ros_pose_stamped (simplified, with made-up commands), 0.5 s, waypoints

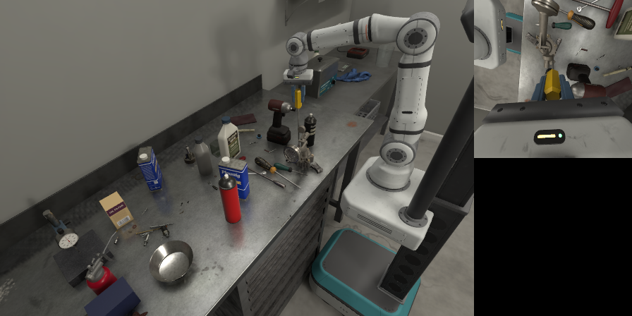R 467 61 310, -6 -2 -100, 94 35 -6, 25. Base. Camera -59 950 853, 56 -53 -64, -74 -67 -10
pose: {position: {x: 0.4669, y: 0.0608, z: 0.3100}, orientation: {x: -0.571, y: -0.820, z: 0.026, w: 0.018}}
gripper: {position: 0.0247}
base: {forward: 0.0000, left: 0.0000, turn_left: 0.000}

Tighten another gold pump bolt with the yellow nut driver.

pose: {position: {x: 0.4675, y: 0.0606, z: 0.3167}, orientation: {x: -0.533, y: -0.845, z: 0.026, w: 0.023}}
gripper: {position: 0.0151}
